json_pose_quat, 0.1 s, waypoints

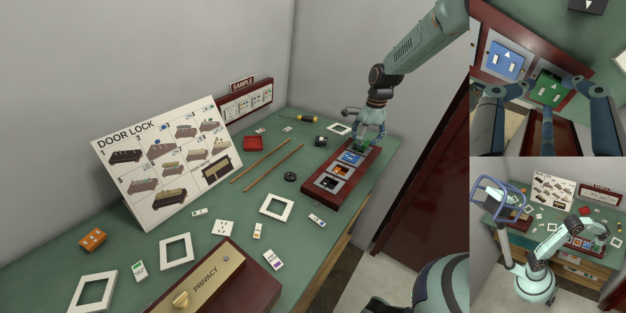R 401 -338 70, 0 0 -100, 10 -100 0, 50, tips 0 -30 146, 30 16 146, -30 17 146. Base. Camera 160 465 547, 64 -48 -60, -63 -77 -6
{"arm": {"position": [0.401, -0.338, 0.070], "rotation": [0.002, 0.999, 0.049, 0.001], "gripper": 0.050, "thumb": [0.000, -0.030, 0.146], "index": [0.030, 0.016, 0.146], "middle": [-0.030, 0.017, 0.146]}, "base": [0.000, 0.000, 0.000]}

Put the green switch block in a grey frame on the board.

{"arm": {"position": [0.401, -0.339, 0.065], "rotation": [0.002, 0.999, 0.051, 0.001], "gripper": 0.035, "thumb": [0.000, -0.023, 0.143], "index": [0.016, 0.012, 0.142], "middle": [-0.015, 0.012, 0.142]}}
